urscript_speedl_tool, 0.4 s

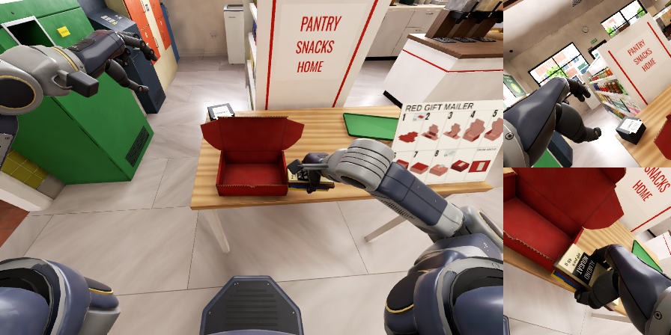R 171 418 297, 0 100 0, 0 0 100, 49, tips 16 16 124, 21 81 125, 4 80 125, -13 80 122, -27 78 109. L -255 164 438, 24 71 67, -24 71 -66, 62, tips 15 -8 124, 24 -85 125, 6 -85 125, -10 -41 66, -21 -39 60. Base. Head 0 50. Camera 1347, 0 77 64, 100 0 0

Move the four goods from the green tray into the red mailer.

speedl(in_tool([0.151, 0.090, 0.014, 0.00, 0.00, -0.06]), a=5) # right
rq_move(164) # right
set_thumb([0.000, 0.000, 0.000]) # right
set_index([0.000, 0.000, 0.000]) # right
set_middle([0.000, 0.000, 0.000]) # right
set_ring([0.000, 0.000, 0.000]) # right
set_little([0.004, 0.000, 0.000]) # right
speedl(in_tool([-0.001, 0.000, 0.001, 0.00, 0.00, 0.00]), a=5) # left
rq_move(90) # left
set_thumb([0.000, 0.000, 0.000]) # left
set_index([0.000, 0.000, 0.000]) # left
set_middle([0.000, 0.000, 0.000]) # left
set_ring([0.000, 0.000, 0.000]) # left
set_little([0.000, 0.000, 0.000]) # left
set_base([0.000, 0.000, 0.000])
set_head([0.00, 0.00])
